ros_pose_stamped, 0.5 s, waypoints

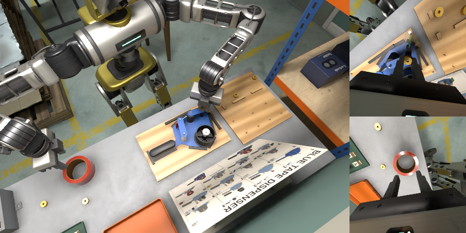R 264 -406 1005, 0 0 -100, -96 29 0, 44. L 383 115 939, -1 -2 -100, 82 57 -2, 20. Base. Camera 653 -209 1659, -38 26 -89, 61 79 -3
right_pose: {position: {x: 0.2642, y: -0.4055, z: 1.0046}, orientation: {x: 0.597, y: -0.803, z: 0.001, w: 0.000}}
right_gripper: {position: 0.0441}
left_pose: {position: {x: 0.3827, y: 0.1152, z: 0.9386}, orientation: {x: 0.464, y: 0.886, z: -0.012, w: 0.002}}
left_gripper: {position: 0.0197}
base: {forward: 0.0000, left: 0.0000, turn_left: 0.000}

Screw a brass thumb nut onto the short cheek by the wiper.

right_pose: {position: {x: 0.2643, y: -0.4046, z: 1.0039}, orientation: {x: 0.600, y: -0.800, z: 0.002, w: -0.002}}
left_pose: {position: {x: 0.3826, y: 0.1158, z: 0.9390}, orientation: {x: 0.870, y: 0.493, z: -0.005, w: 0.007}}
left_gripper: {position: 0.0140}
